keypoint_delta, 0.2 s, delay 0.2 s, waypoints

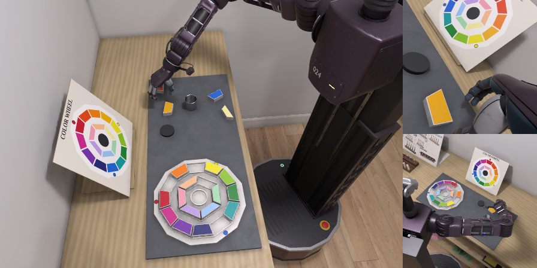R -157 830 789, 0 100 -1, -88 0 -47, 45, tips 13 11 105, 20 68 105, 5 68 105, -8 33 56, -18 32 50. Base. Camera 893, -1 81 59, 100 2 0

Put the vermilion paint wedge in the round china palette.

R483502560509499484488499520t500499500i500500500m500501500l500500500 B500500500
